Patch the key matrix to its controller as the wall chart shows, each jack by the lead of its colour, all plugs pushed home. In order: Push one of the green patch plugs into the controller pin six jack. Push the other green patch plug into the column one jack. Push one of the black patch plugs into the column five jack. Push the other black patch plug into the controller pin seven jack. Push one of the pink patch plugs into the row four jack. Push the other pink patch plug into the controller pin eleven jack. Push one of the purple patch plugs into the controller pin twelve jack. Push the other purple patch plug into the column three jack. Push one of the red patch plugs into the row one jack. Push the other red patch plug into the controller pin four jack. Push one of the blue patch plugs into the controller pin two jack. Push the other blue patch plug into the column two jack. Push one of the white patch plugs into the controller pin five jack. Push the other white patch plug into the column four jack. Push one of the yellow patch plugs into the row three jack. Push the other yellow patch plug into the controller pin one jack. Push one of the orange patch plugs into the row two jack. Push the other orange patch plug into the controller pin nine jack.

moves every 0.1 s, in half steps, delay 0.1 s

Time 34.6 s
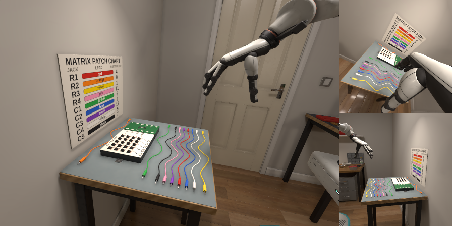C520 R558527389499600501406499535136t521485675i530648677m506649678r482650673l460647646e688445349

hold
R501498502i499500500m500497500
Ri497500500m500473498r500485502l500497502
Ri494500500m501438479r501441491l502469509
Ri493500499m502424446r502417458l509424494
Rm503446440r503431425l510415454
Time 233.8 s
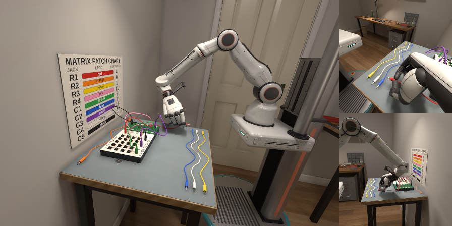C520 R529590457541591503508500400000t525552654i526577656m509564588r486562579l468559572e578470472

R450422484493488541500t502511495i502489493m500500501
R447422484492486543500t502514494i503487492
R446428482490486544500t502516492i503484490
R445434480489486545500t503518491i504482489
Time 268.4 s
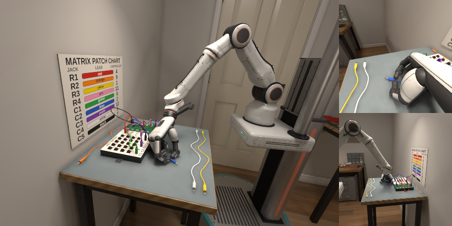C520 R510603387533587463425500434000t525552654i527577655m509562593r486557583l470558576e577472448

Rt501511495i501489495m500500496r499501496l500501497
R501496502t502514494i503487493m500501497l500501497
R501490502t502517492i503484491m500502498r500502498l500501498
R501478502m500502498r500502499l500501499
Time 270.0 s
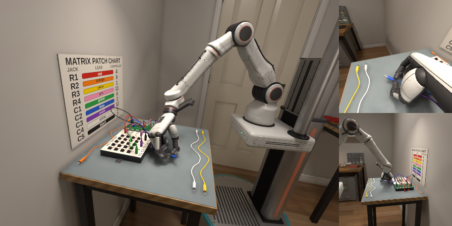C520 R510601387533587463425500434000t524554655i527575656m509565589r486561579l468560572e578470449

R502514503
R502506503
R501500502
hold
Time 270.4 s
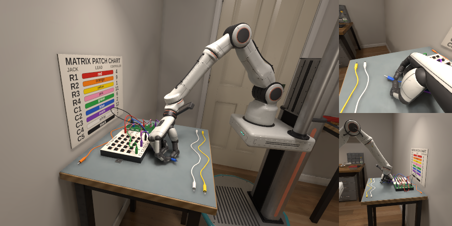C520 R510603387533587463425500434000t524554655i527575656m509565589r486561579l468560572e577472449

hold
Rt502510495i502491495m500499501r500500501l501499501
Rt501504497i500499497m500498507r500500504l500500504
Rt501497500i499507500m500496512r500499508l501497509
Rt500495500i498510501m500499510r500497507l501497507
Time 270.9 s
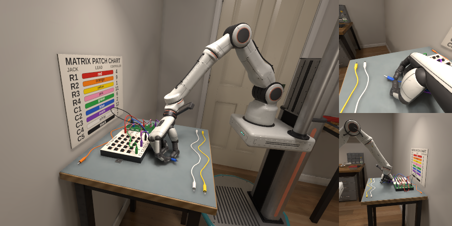C520 R510603387533587463425500434000t524554654i527577655m509562596r486561584l468559576e577472448

Rt500493501i498509502m500500505r500498505l501498504
Rt500496500i499504500m500500503r500500503l500500502
Rt500499500m499500503r500500503l501500502
Rm499500503r500500503l501500502
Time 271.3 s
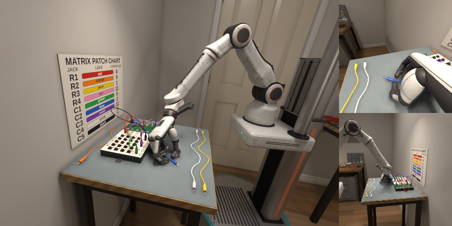C520 R510603387533587463425500434004t524548654i525585657m509561602r486559589l469557581e577472448

R503498498m500501503r500500503l501500502
R510498494r500499502l500500502
R512498493r500499502l500499502
hold
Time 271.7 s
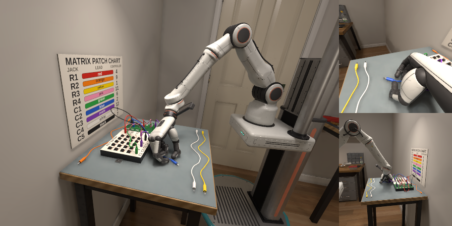C520 R511603386533587463425500434004t524548655i525586656m509562605r486558592l469556584e577471448

R503500501r500499501l501499501
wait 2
Rt500502500i500498500
Rt500505500i501495500
hold
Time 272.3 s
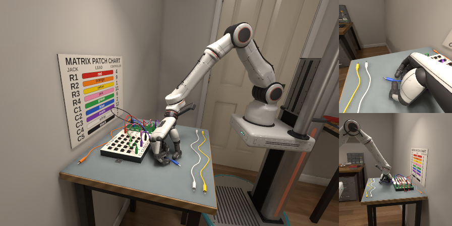C520 R512603386533587463425500434001t525550654i526584656m509562605r486557594l470555585e577471448

Ri501495500
Rt500503500i500495500
Ri500495500
Rt499503500i500495500
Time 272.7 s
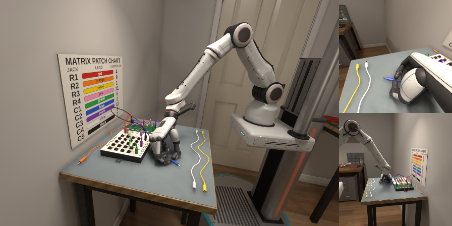C520 R512603386533587463425500434000t525554654i526578657m509562605r486557594l470555585e577471448

Rt500499500i500499500
Rt501508496i502491495m500500498r500500498l500501498
Rt502518490i503483489m500499495r500500496l501500496
Rt503519490i504482489r500500496l501501496
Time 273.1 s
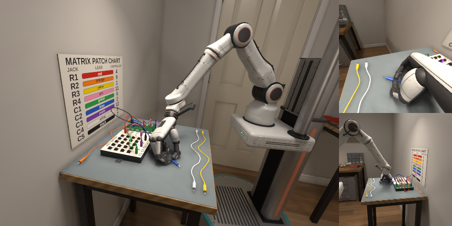C520 R512603386533587463425500434000t525555654i527575656m509562604r486557592l470556584e577471448

Rt502516492i502485491m500500495r500500496l501501496
Rt502510495i500489493m500500495r500500496l501501496
R501494502t502508497i502490494r500501496
R501490502m500500496r500501496l500501497
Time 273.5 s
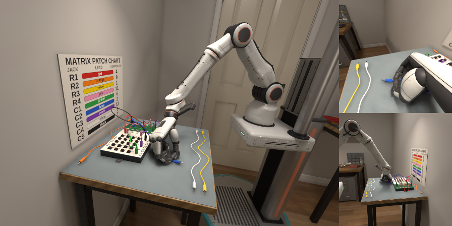C520 R512603386533587463425500434000t523558652i527574656m509562597r486557587l470557578e578471448

R501480502m500500496r500501496l500501497
R503470501t502509496m500500496r499501496l500501497
R503468501i502489494m500500496r499501496l500501497
R501472502m500501497
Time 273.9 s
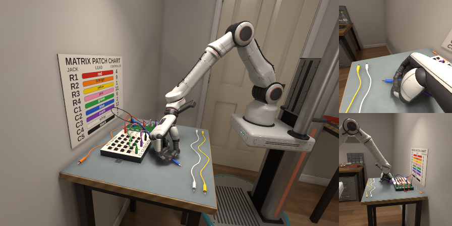C520 R512598385533587463425500434000t523558653i526574657m510562592r486559581l469558574e580468448

R501484502r500502498l500501498
R501492502m500502498
Rr500502499
hold
